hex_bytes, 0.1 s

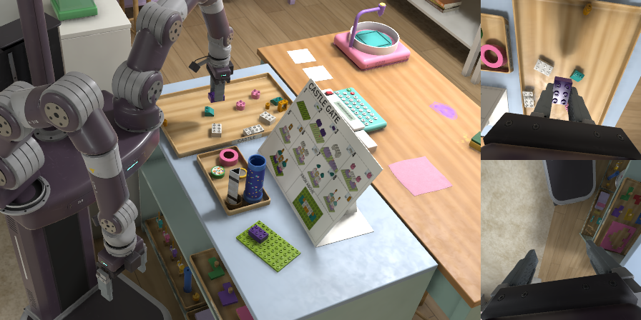R -183 1177 844, 0 100 0, 61 0 79, 94. L 11 1198 1606, 0 100 1, -35 -1 94, 31. Base. Camera 1325, 5 68 73, 100 -7 0

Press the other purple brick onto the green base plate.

8008008008008008000007A66EB7AB7FD801887C71800800800
